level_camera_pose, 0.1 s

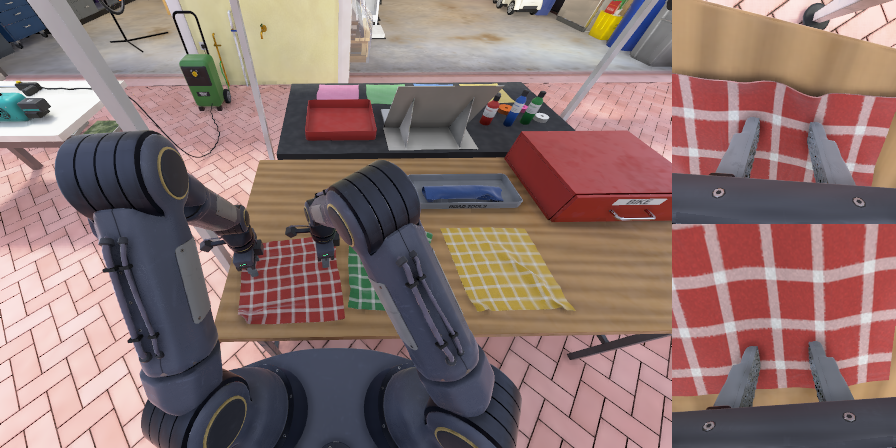R -35 679 403, 0 100 0, -15 0 99, 42. L -249 677 372, 0 100 0, -15 0 99, 42. Base. Head 0 52. Camera 693, 0 78 62, 100 0 0
R491670351500600500485500599042 L438669343500600500485500599042 B500500500 E500500

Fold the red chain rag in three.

L438670343500600500485500599042
